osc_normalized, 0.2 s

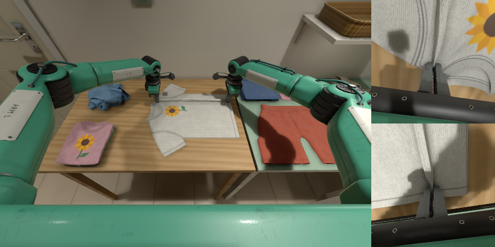R 735 -235 15, 1 0 -100, 100 0 1, 4. L 736 155 14, 0 1 -100, -100 -1 0, 4. Base. Head 0 53. Camera 129 0 603, 60 0 -80, 0 -100 0

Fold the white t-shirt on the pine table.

[0.001, 0.000, -0.006, 0.000, 0.000, 0.000, 1.00, 0.000, 0.000, 0.000, -0.007, -0.003, -0.001, 1.00, 0.000, 0.000, 0.000, 0.000, 0.000]
